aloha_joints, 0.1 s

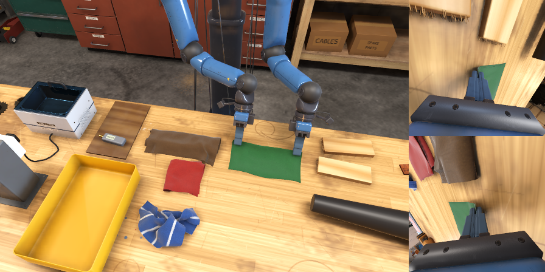R joints -50 15 87 -27 -83 -36, 490 116 905, 54 -6 -84, -84 8 -54, 2. L joints 23 -2 109 14 -78 -117, 510 337 905, 53 -4 -85, 84 -8 53, 2. Torso joints 739. Camera 1181 131 1799, -61 -13 -78, -16 99 -4
[0.397, -0.039, 1.900, 0.252, -1.359, -2.050, 0.03, -0.870, 0.267, 1.515, -0.467, -1.450, -0.627, 0.03, 0.739]

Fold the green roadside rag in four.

[0.420, -0.079, 1.923, 0.271, -1.337, -2.078, 0.00, -0.899, 0.242, 1.531, -0.485, -1.449, -0.596, 0.00, 0.739]
